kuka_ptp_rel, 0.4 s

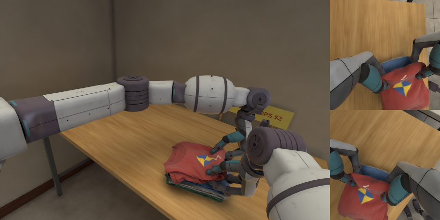R joints 121 25 -79 95 91 -80 123, 732 140 891, -34 72 -60, 50 -40 -77, 4, tips 20 36 154, 30 60 154, 6 61 155. L joints 126 31 -85 59 102 -108 5, 810 231 890, -78 19 -60, -49 41 77, 0, tips 21 -40 154, 30 -61 154, 6 -60 154. Torso joints 273. Base. Camera 393 -169 1321, 37 82 -44, 93 -36 9

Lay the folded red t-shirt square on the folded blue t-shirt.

R: PTP_REL {A1 -0.06, A2 0.08, A3 0.17, A4 -0.91, A5 0.15, A6 -0.18, A7 -1.02}
R: GRIP(0.0)
L: PTP_REL {A1 0.01, A2 -1.00, A3 0.04, A4 -1.45, A5 -0.22, A6 -0.10, A7 -0.47}
